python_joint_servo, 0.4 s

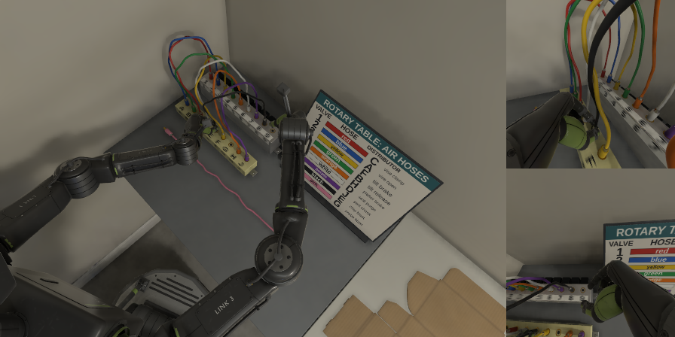R joints 98 33 -99 52 95 -53 74, 722 -238 222, 17 62 -77, 76 -58 -30, 13, tips 15 28 124, 15 67 125, 6 44 74, -10 41 66, -22 39 59. L joints 67 -1 -77 53 9 -69 136, 711 -12 80, 59 -36 -73, -54 -84 -2, 0, tips 16 -34 124, 18 -53 126, 7 -44 71, -10 -40 63, -21 -39 57. Torso joints 458. Base. Camera 204 -361 1034, 39 15 -91, 38 -92 1
right.servo_j([1.708, 0.583, -1.723, 0.908, 1.653, -0.926, 1.288])
right.gripper.move(0.013)
right.move_thumb(0.015, 0.028, 0.124)
right.move_index(0.015, 0.067, 0.125)
right.move_middle(0.006, 0.044, 0.074)
right.move_ring(-0.010, 0.041, 0.066)
right.move_little(-0.022, 0.039, 0.059)
left.servo_j([1.171, -0.012, -1.338, 0.923, 0.161, -1.206, 2.377])
left.gripper.move(0.000)
left.move_thumb(0.016, -0.034, 0.124)
left.move_index(0.018, -0.053, 0.126)
left.move_middle(0.007, -0.044, 0.071)
left.move_ring(-0.010, -0.040, 0.063)
left.move_little(-0.021, -0.039, 0.057)
torso.move(0.458)
base.move(0.000, 0.000, 0.000)

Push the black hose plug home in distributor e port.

right.servo_j([1.702, 0.573, -1.719, 0.886, 1.659, -0.927, 1.275])
right.move_thumb(0.015, 0.027, 0.124)
right.move_little(-0.021, 0.039, 0.059)
left.servo_j([1.145, -0.027, -1.346, 0.875, 0.144, -1.170, 2.390])
left.move_thumb(0.018, -0.062, 0.112)
left.move_index(0.022, -0.026, 0.111)
left.move_middle(0.007, -0.044, 0.066)
left.move_ring(-0.010, -0.040, 0.058)
left.move_little(-0.021, -0.040, 0.053)
